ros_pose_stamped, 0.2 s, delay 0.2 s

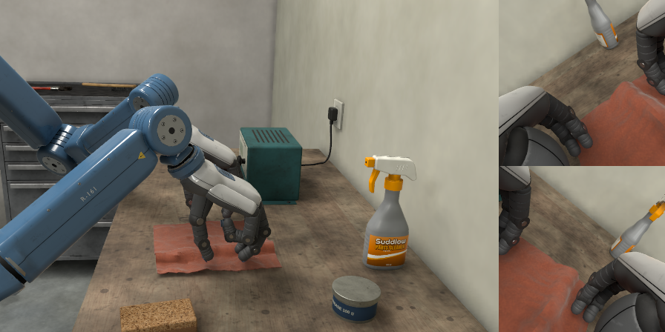R 750 -19 40, -2 6 -100, 97 26 -1, 44, tips 21 34 177, 34 99 178, 9 99 178, -14 57 94, -30 56 85. L 715 162 46, 0 -7 -100, -99 -12 0, 44, tips 21 -34 177, 34 -99 178, 9 -99 178, -14 -57 94, -31 -56 85. Camera 762 -856 469, 3 95 -30, 100 -2 4
right_pose: {position: {x: 0.7500, y: -0.0189, z: 0.0396}, orientation: {x: -0.608, y: -0.794, z: -0.015, w: 0.027}}
right_gripper: {position: 0.0440}
right_thumb: {thumb_x: 0.0214, thumb_y: 0.0339, thumb_z: 0.1765}
right_index: {index_x: 0.0335, index_y: 0.0988, index_z: 0.1781}
right_middle: {middle_x: 0.0088, middle_y: 0.0994, middle_z: 0.1780}
right_ring: {ring_x: -0.0140, ring_y: 0.0568, ring_z: 0.0943}
right_little: {little_x: -0.0299, little_y: 0.0557, little_z: 0.0849}
left_pose: {position: {x: 0.7148, y: 0.1624, z: 0.0463}, orientation: {x: 0.750, y: -0.661, z: 0.024, w: 0.023}}
left_gripper: {position: 0.0440}
left_thumb: {thumb_x: 0.0214, thumb_y: -0.0340, thumb_z: 0.1767}
left_index: {index_x: 0.0337, index_y: -0.0991, index_z: 0.1782}
left_middle: {middle_x: 0.0085, middle_y: -0.0995, middle_z: 0.1781}
left_ring: {ring_x: -0.0139, ring_y: -0.0572, ring_z: 0.0941}
left_little: {little_x: -0.0306, little_y: -0.0557, little_z: 0.0848}

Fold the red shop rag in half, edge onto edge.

right_pose: {position: {x: 0.7481, y: -0.0200, z: 0.0179}, orientation: {x: -0.608, y: -0.794, z: -0.013, w: 0.027}}
right_gripper: {position: 0.0444}
right_thumb: {thumb_x: 0.0215, thumb_y: 0.0332, thumb_z: 0.1767}
right_index: {index_x: 0.0335, index_y: 0.0991, index_z: 0.1782}
right_middle: {middle_x: 0.0088, middle_y: 0.0996, middle_z: 0.1781}
right_ring: {ring_x: -0.0143, ring_y: 0.0568, ring_z: 0.0946}
right_little: {little_x: -0.0295, little_y: 0.0558, little_z: 0.0850}
left_pose: {position: {x: 0.7146, y: 0.1619, z: 0.0180}, orientation: {x: 0.752, y: -0.658, z: 0.026, w: 0.022}}
left_thumb: {thumb_x: 0.0216, thumb_y: -0.0340, thumb_z: 0.1767}
left_index: {index_x: 0.0337, index_y: -0.0985, index_z: 0.1780}
left_middle: {middle_x: 0.0085, middle_y: -0.0988, middle_z: 0.1779}
left_ring: {ring_x: -0.0147, ring_y: -0.0568, ring_z: 0.0939}
left_little: {little_x: -0.0303, little_y: -0.0557, little_z: 0.0844}
